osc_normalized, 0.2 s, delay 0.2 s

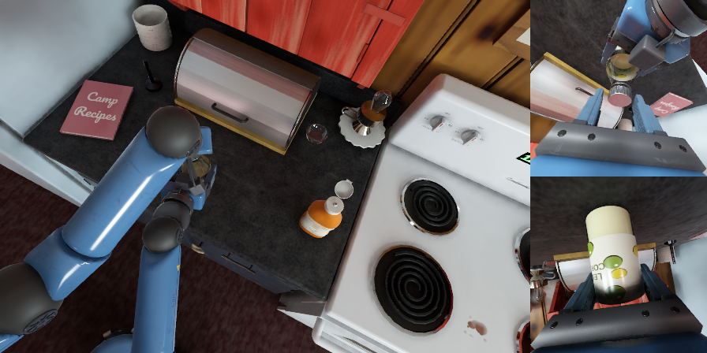R 770 82 97, 87 25 -42, -27 96 0, 73. L 769 82 204, 35 23 -91, -56 83 0, 52. Camera 530 -156 756, 41 10 -90, 44 -89 10

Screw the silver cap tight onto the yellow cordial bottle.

[0.000, 0.000, 0.000, 0.000, 0.000, 0.000, -0.35, 0.001, 0.003, 0.001, 0.001, 0.001, 0.018, 0.73]
